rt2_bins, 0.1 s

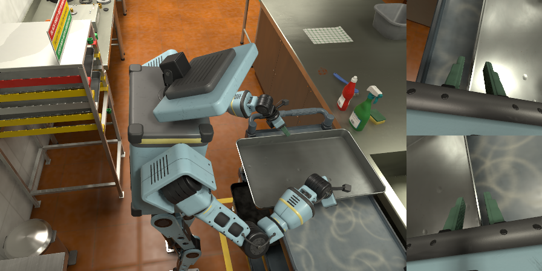R 620 -183 943, 61 18 -77, 1 -98 -22, 34. L 556 200 943, 62 -16 -77, 1 -98 21, 34. Base. Camera -31 -766 2023, 12 67 -73, 99 -15 3

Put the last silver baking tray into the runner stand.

0 128 128 124 128 128 128 176 128 128 124 128 128 128 175 128 128 128
